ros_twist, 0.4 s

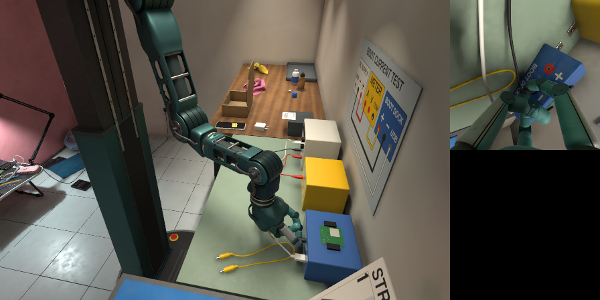R 498 -179 38, 64 3 -76, 76 2 64, 21, tips 0 30 106, 11 6 150, -12 7 150. Base. Camera 447 -690 629, -22 81 -54, 97 25 -2

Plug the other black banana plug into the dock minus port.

twist: {linear: {x: 0.000, y: 0.000, z: 0.000}, angular: {x: 0.00, y: 0.00, z: 0.00}}
gripper: {position: 0.035}
thumb: {thumb_x: 0.000, thumb_y: -0.003, thumb_z: -0.005}
index: {index_x: 0.043, index_y: 0.026, index_z: 0.010}
middle: {middle_x: -0.044, middle_y: 0.026, middle_z: 0.010}
cmd_vel: {linear: {x: -0.001, y: 0.000}, angular: {z: -0.002}}
